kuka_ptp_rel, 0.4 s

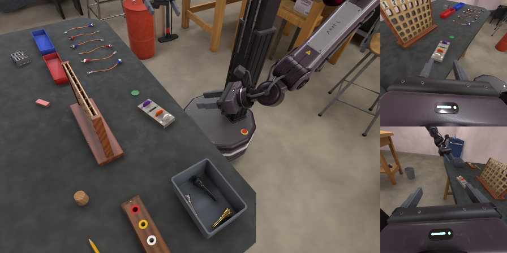R joints 59 67 -109 109 0 36 -150, 367 -74 208, 6 97 -25, 98 -1 21, 110. L joints -8 76 -33 83 -10 42 -141, 452 385 136, 55 -69 -47, -80 -59 -7, 48. Torso joints 888. Camera 796 830 670, -36 -53 -77, -87 49 6

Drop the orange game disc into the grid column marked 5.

R: PTP_REL {A1 0.00, A2 0.06, A3 -0.02, A4 0.07, A5 0.00, A6 -0.02, A7 -0.04}
L: PTP_REL {A1 32.13, A2 -13.22, A3 -16.63, A4 -13.78, A5 -28.26, A6 -5.86, A7 -15.79}
